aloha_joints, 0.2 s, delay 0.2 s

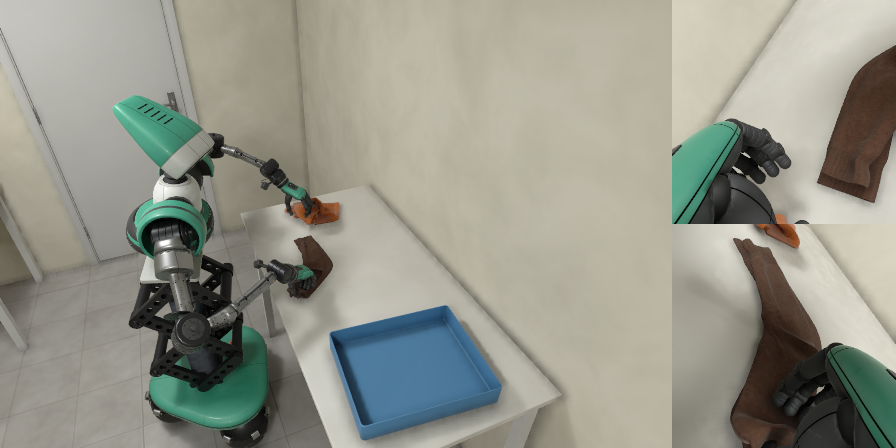R joints 15 59 -28 125 62 -52 -12, 409 -148 17, 6 7 -100, 60 80 9, 30, tips 14 17 124, 21 63 125, 4 62 125, -12 60 122, -28 70 110. L joints 55 79 -57 131 59 -52 33, 445 204 109, 4 -4 -100, -91 42 -6, 50, tips 15 -14 124, 21 -80 125, 4 -80 126, -12 -80 122, -27 -82 109. Torso joints 238. Base. Camera 375 -1350 1123, 12 81 -57, 99 -16 -3
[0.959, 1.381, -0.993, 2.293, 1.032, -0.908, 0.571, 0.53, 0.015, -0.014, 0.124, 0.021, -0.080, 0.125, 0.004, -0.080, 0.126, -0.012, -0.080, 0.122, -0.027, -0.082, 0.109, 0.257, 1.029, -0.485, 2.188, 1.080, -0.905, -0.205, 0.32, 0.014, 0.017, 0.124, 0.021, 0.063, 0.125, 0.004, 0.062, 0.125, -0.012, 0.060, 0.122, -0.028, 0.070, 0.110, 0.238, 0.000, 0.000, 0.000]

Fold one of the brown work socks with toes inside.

[0.959, 1.379, -0.993, 2.292, 1.032, -0.909, 0.570, 0.53, 0.015, -0.014, 0.124, 0.021, -0.080, 0.125, 0.004, -0.080, 0.126, -0.013, -0.079, 0.122, -0.028, -0.082, 0.110, 0.273, 1.002, -0.501, 2.171, 1.065, -0.911, -0.207, 0.15, 0.015, 0.027, 0.124, 0.021, 0.057, 0.125, 0.004, 0.053, 0.126, -0.012, 0.050, 0.122, -0.028, 0.061, 0.110, 0.238, 0.000, 0.000, 0.000]
